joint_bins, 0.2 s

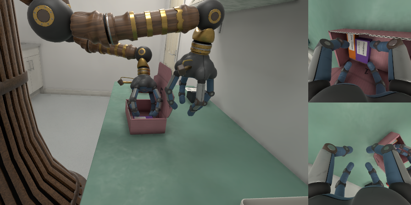R joints 20 23 -20 82 14 -105 -93, 690 -279 1042, -3 10 -99, -8 99 11, 64, tips 0 -42 179, 41 0 179, 0 41 179, -42 0 179. L joints -15 7 -7 79 28 -73 -23, 568 -81 913, 5 -48 -87, -76 55 -35, 89, tips 0 55 179, 55 0 178, 0 -53 179, -54 0 178. Torso joints 690. Base. Camera 483 -849 1266, 15 92 -36, 99 -12 9

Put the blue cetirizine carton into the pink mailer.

128 128 128 128 128 128 128 83 128 128 128 128 128 128 128 128 128 128 128 128 127 128 125 142 113 111 141 97 128 127 128 127 128 128 128 128 128 128 128 128 128 128 128 128
